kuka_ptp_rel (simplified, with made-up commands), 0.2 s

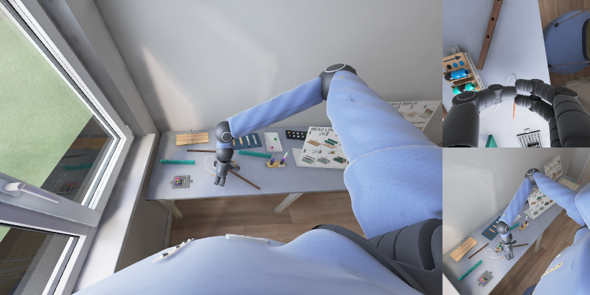R joints 84 26 -117 122 -65 -20 24, 515 -46 54, 0 5 -100, -93 36 2, 0, tips 0 -10 158, 15 7 160, -15 8 160. Torso joints 719. Camera 131 -11 845, 61 -5 -79, -9 -100 0

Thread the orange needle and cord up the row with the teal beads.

PTP_REL {A1 -0.41, A2 1.06, A3 0.65, A4 0.11, A5 0.14, A6 0.19, A7 10.66}
SET_torso({t1 -1.3})
